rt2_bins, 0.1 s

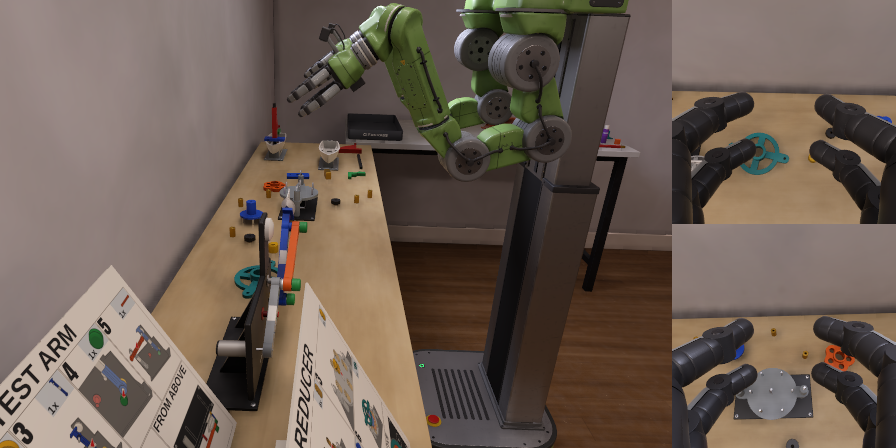R 541 -215 1196, 79 0 -61, 0 -100 0, 39, tips 18 -27 147, 18 28 146, -18 28 147, -18 -28 147. L 541 213 1197, 79 0 -61, 0 -100 0, 40, tips 18 28 146, 18 -28 147, -18 -28 146, -18 27 146. Base. Camera 448 1286 1375, 1 -92 -39, -100 -2 3

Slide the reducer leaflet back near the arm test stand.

0 128 129 128 128 128 128 175 128 128 128 128 128 128 128 128 128 128 128 128 128 129 128 128 128 128 174 128 128 128 128 128 128 128 128 128 128 128 128 128 128 128
